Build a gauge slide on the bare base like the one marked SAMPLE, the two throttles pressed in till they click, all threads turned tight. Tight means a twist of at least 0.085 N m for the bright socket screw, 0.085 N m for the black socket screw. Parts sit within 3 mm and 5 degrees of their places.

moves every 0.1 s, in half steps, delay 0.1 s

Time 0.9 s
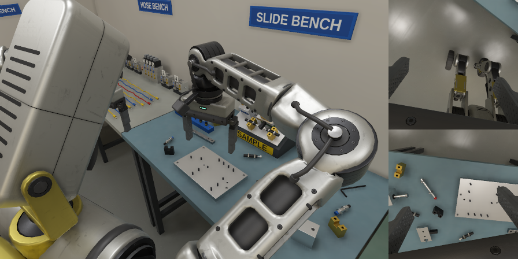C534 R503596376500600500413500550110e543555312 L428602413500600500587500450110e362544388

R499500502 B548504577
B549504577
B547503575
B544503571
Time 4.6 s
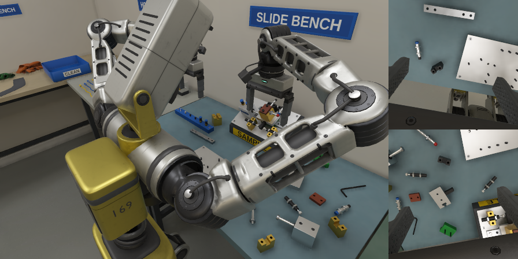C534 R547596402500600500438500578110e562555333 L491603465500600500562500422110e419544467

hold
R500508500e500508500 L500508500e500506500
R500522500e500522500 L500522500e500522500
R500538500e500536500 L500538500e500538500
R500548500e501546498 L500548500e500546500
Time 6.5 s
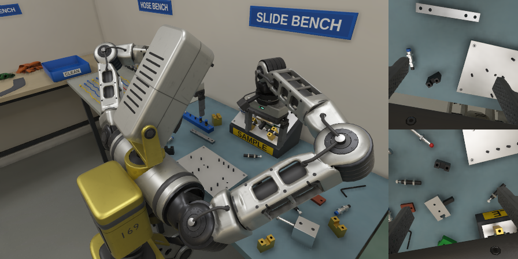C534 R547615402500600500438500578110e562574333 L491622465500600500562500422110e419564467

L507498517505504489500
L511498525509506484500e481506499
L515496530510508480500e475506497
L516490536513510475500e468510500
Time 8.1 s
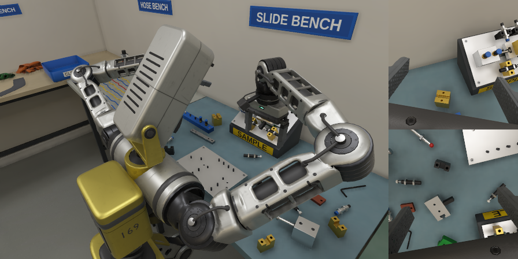C534 R547615402500600500438500578110e562574333 L507596494585541532523526406110e390584468

L504404471568532450500e479568509
L495406452572530448500e489570512
L487410436574530445500e497572515
L480422424576530449500e504570518
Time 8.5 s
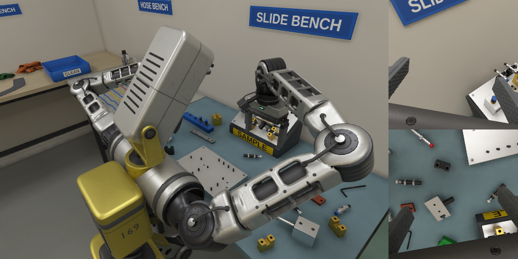C534 R547616402500600500438500578110e562575333 L508576489598493519520561423110e385598470

L478442418575528453500e514564522
L478458420573524456500e524558522
Re500500500 L482478428570520461500e531548522
L490496439566516466500e534538524
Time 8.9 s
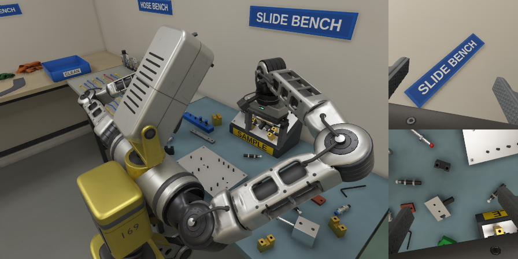C534 R547616402500600500438500578110e562574333 L504563472589457485534585459110e387612474

L497510442563514471500e540526523
L507526446563514477500e540518523
L513538443563514481500e545512523
L519550442565516485500e550506523
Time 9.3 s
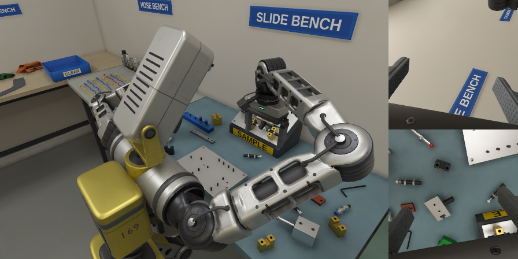C534 R547616402500600500438500578110e562575333 L503564459575454453551586496110e395618478

L520562441565518488500e551498522
L523572443567520492500e547490521
L523580447568520494500e546482518
L521588456570520498500e547474516
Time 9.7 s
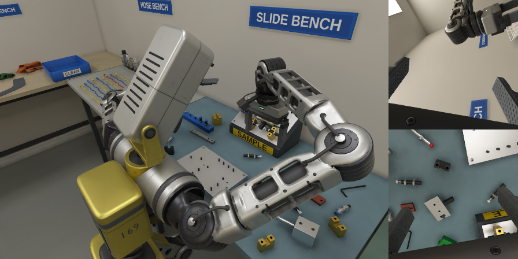C534 R547616402500600500438500578110e562574333 L507577447564476427561574528110e406618483

L519594467570520501500e547470514
Re501498498 L517596480569522503500e545464510
L513596495569522507500e541460507
L507592510568520512500e537456504
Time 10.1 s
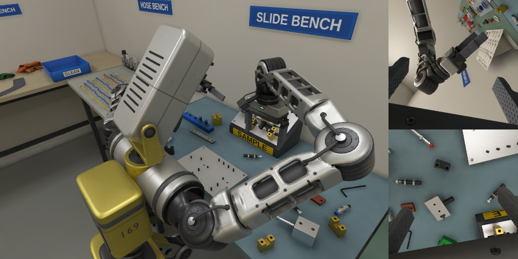C534 R547615402500600500438500578110e562574333 L511596440551516415568553551110e415612486

L501586526567518513500e532454500
L497576539564516514500e527452497
L493566551560514516500e523452495
L488556558558512519500e522454493
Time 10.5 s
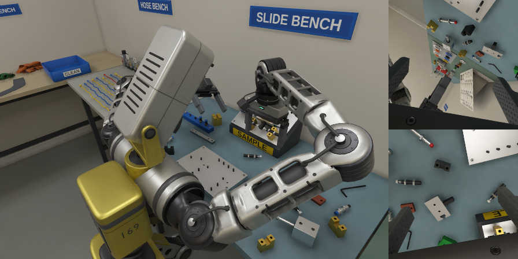C534 R547616402500600500438500578110e562574333 L512615444536559428572531562110e423602486

L484544564555510520500e519454491
L481532568550506519500e513456489
L478520568548504519500e511458488
L477512567543504519500e511462488
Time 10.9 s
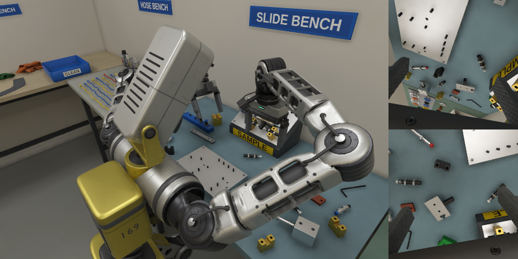C534 R547616402500600500438500578110e562574333 L509625458522587456574515566110e426593484

L476504564539502518500e508466489
L477498560534500517500e507468487
L478494551530500514500e505472489
L481492543523500512500e503476490
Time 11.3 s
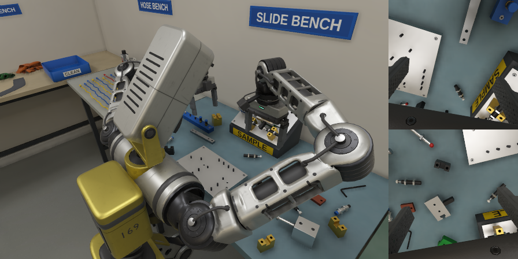C534 R547616402500600500438500578110e562574333 L504626472509598482574505567110e428585482

L484490536519498511500
L486492527516498509500
L490494517511500505500
L493498510505500503500
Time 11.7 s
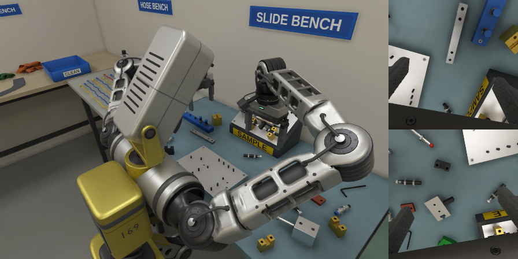C534 R547616402500600500438500578110e562574333 L500624479501600497573501568110e428582480

hold
hold
R503502502500504500500 L500504500500500500460
R517514507500524500500 L500528500500500500460
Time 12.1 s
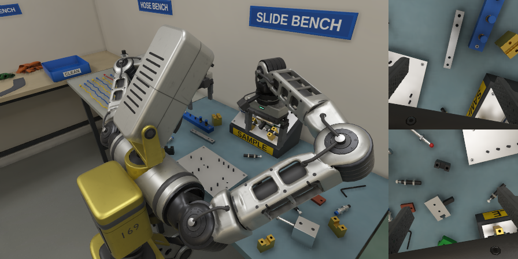C534 R547616402500600500438500578110e562574333 L499624481500600500573500568110e428581480

R534532514500550500500 L500560500500500500460
R550548523500576500500 L502592501500500500468e495526511
R559556527500592500500 L502612501e496532512
R563560528500600500500 L500618500e500538514
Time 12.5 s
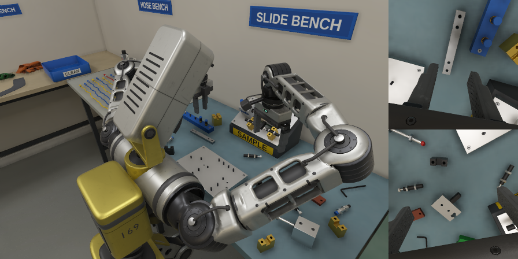C534 R553621405500600500467500594110e563576334 L500635481500600500573500568038e428585481

R565562529500600500500 L498612499e502538514
R565562529500600500500 L498588499
R565562529501600498500 L500560500
R565560529501602498500e500518534 L500528500
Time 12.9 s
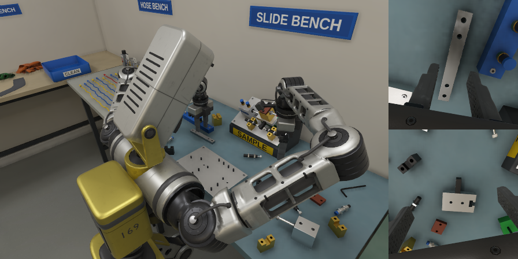C534 R567635411499600499539501592110e564580339 L499658481500600500573500568038e428592484

R561556529501598498500 L500508500
R550546523500580500500 L500500500
R537534517500556500500
R520518507501530498500
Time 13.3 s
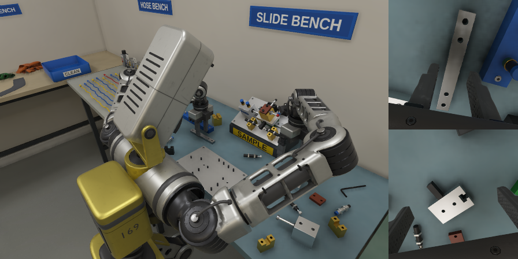C534 R580646417499600500588501547110e564584347 L499662481500600500573500568038e428594484

R505506503501510498500
hold
hold
R500500500500500500460 L500520500
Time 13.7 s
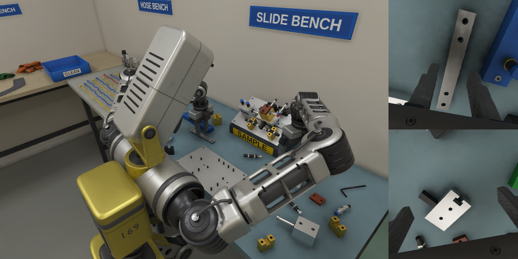C534 R582649418500600500594500534110e564586348 L499662481500600500573500568038e429594484

R500498500500500500460 L498536499
R500500500500500500460 L498530499
R500500500500500500485 L500512500
hold
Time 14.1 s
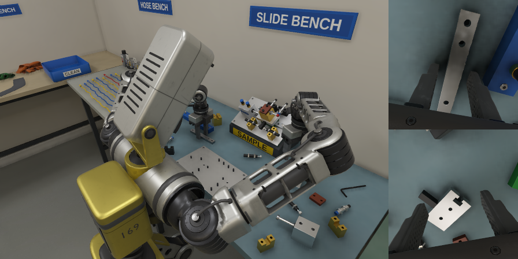C534 R582649418500600500594500534068e564586348 L499667481500600500573500568038e429596485

hold
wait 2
L500498500500500500462
hold
L500500500
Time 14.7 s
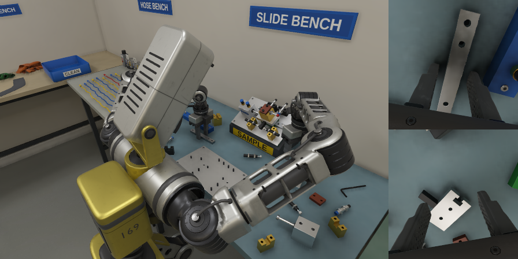C534 R582649418500600500594500534062e564586348 L499667481500600500573500568027e429596485

hold
L500488497
L501468491
L507450466
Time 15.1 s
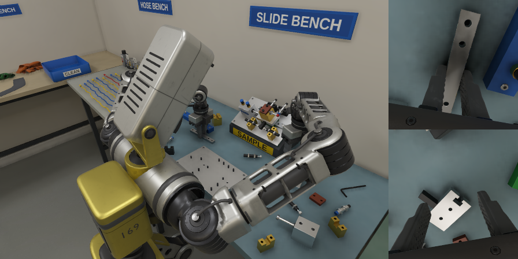C534 R582649418500600500594500534062e564586348 L499665480500600500573500568020e429596485

L512446428500502500500e517466490
L519454398500504500500e531460488
L520468382500504500500e548462485
L522478376500504500500e559466483
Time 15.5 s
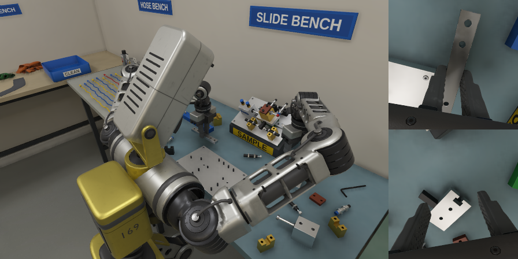C534 R582649418500600500594500534062e564586348 L502656464500600500574500567020e432590483

L521482375500504500500e568466477
L522486373498504499500e575466470
L522490373498504499500e584468462
L521500377500504500500e587474457
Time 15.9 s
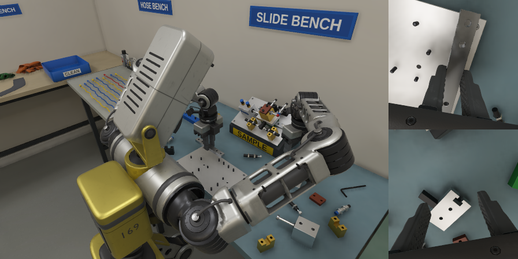C534 R582649418500600500594500534062e564586348 L507652437500600501576500565020e446582478

L520512386499504502500e588482452
L514526414e570494461
L509534453498502499500
L504530483
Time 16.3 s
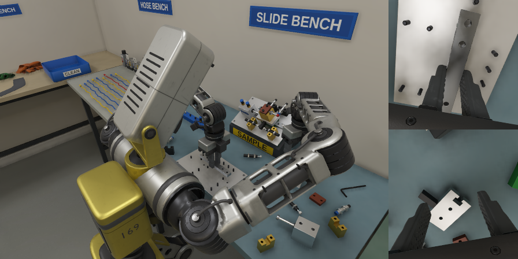C534 R582649418500600500594500534062e564586348 L510656416499600501578500563020e464578468

L502516497
L500502500
hold
hold
hold
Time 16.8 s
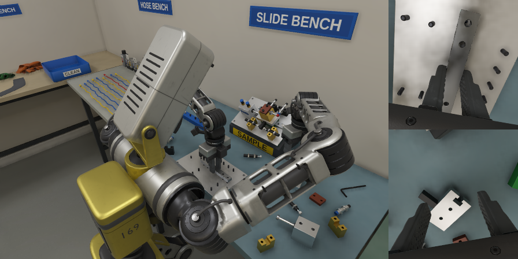C534 R582649418500600500594500534062e564586348 L510659415500600500578500563020e467580468

L499504502
L499508502
L499516502
L500520500
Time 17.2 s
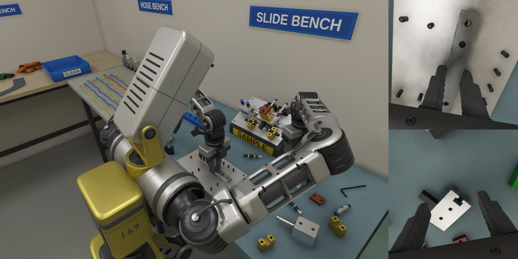C534 R582649418500600500594500534062e564586348 L510660416500600500578500563020e467580468

L500516500
R500500500 L500506500
hold
hold
L500504500500498500510
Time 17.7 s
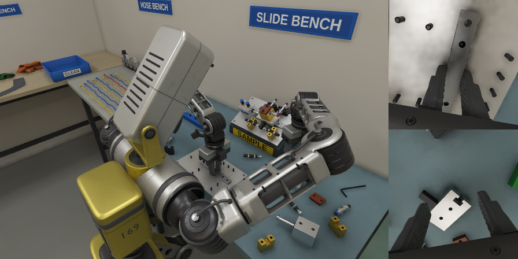C534 R582649418500600500594500534062e564586348 L510663415500600500578500563020e468581468

hold
L500504500500500500500
L500500500
L500494500
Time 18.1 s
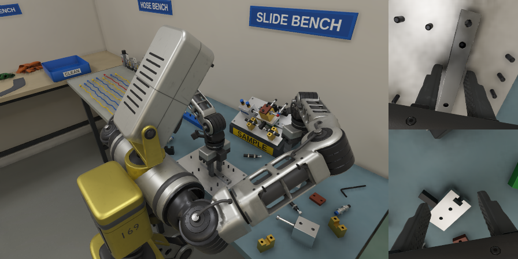C534 R582649418500600500594500534062e564586348 L510663415500600500578500563030e468582468

L500476500
L499456504500496500500
L493448527500480500500
L483454552500462500500
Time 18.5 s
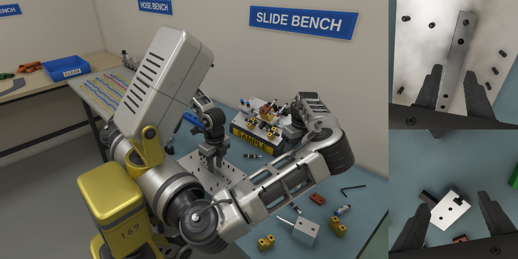C534 R582649418500600500594500534062e564586348 L510657416500600500576500565030e466580468

L472466583500440500500e417484530
L466476606500422500500e400492534
L462484618500412500500e395504533
L463492621500410500500e401514528
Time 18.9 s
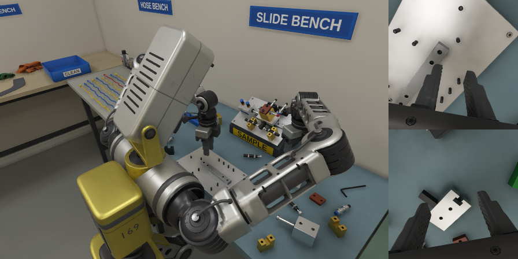C534 R582649418500600500594500534062e564586348 L504650435500600500538500593030e449577474

L463496621502410501500e409518521
L463498621502412501500e418522515
L462498623502412501500e424538517
L462498623502410501500e432546516
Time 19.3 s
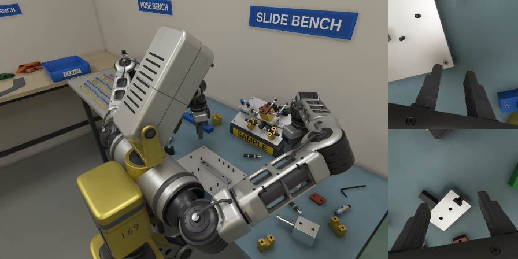C534 R582649418500600500594500534062e564586348 L496649460500600500473501596030e429581479

L462498623502410501500e445548512
L462498623502410501500e454538506
L463498624502410501500e467536506
L464498622502412501500e479530505
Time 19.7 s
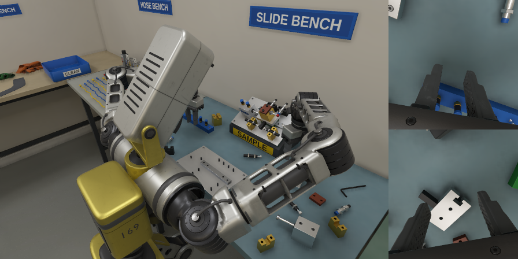C534 R582649418500600500594500534062e564586348 L488649486500600499420501560030e417590482

L463498621502412501500e490516503
L462498623502410501500
L462502623502410501500
L464506622502412501500
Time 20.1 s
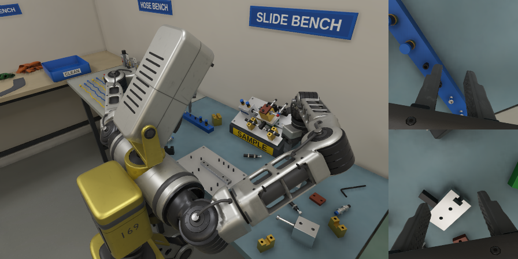C534 R582649418500600500594500534062e564586348 L480648512500600499400500498030e414594483

L465514618502416501500
L469524606502424501500
L479534574502446501500
L492536539503472500500
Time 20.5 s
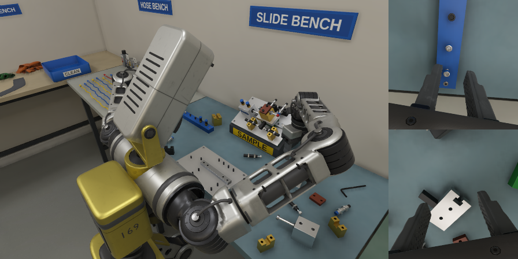C534 R582649418500600500594500534062e564586348 L473652535500600499418499443030e420596484

L500524514503490500500
hold
hold
hold
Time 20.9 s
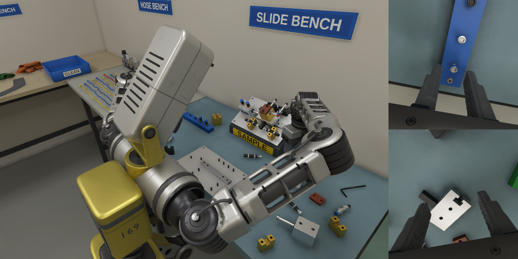C534 R582649418500600500594500534062e564586348 L472656538500600500422500437030e423598485

hold
L500516500500500500487
L500530497
L498526499
